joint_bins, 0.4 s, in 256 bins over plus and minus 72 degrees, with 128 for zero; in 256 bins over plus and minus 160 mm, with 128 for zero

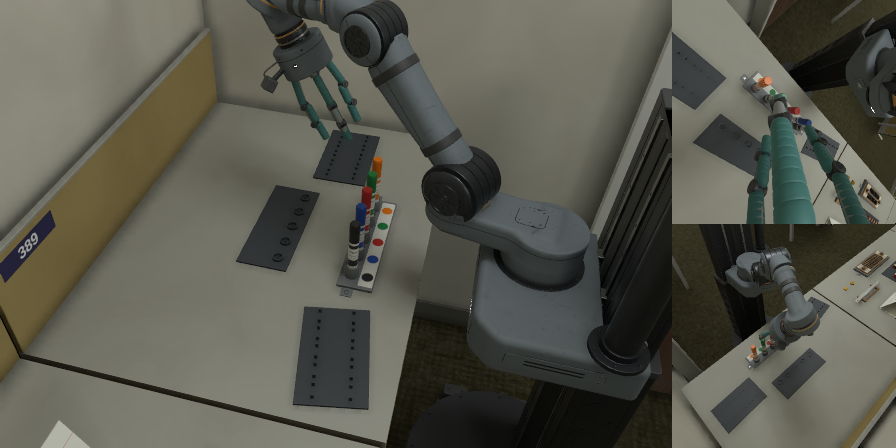R joints 11 14 38 60 -66 140 9, 468 -213 1001, -49 0 -87, -87 -1 49, 70. Torso joints 673. Base. Camera 223 851 1705, 17 -73 -66, -97 -26 3

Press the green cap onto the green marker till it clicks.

done
